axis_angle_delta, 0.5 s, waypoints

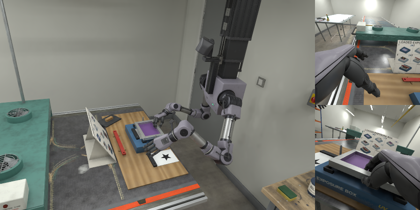R 433 -168 105, 21 45 -87, 91 24 35, 16, tips 17 31 124, 22 64 127, 5 62 126, -12 41 57, -27 37 54. L 558 351 308, 30 -54 -79, -87 -50 1, 96, tips 15 12 123, 26 -105 124, 5 -106 125, -16 -106 122, -40 -102 103. Base. Camera 752 1376 1095, -17 -88 -44, -99 16 7

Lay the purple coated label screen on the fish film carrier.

right position: 0.1 0.0 -1.0; rotation: -0.57 -0.18 -0.80 0.6; gripper: 0.2; thumb: 0.2 2.8 -1.2; index: -0.2 -2.1 -0.8; middle: 0.0 -1.4 -0.7; ring: 0.0 0.0 0.1; little: 0.0 0.0 0.0
left position: 0.0 0.0 0.0; rotation: -0.31 -0.51 0.80 0.4; thumb: 0.0 0.0 0.0; index: 0.0 0.0 0.0; middle: 0.0 0.0 0.0
base: 0.0 0.0 0.0
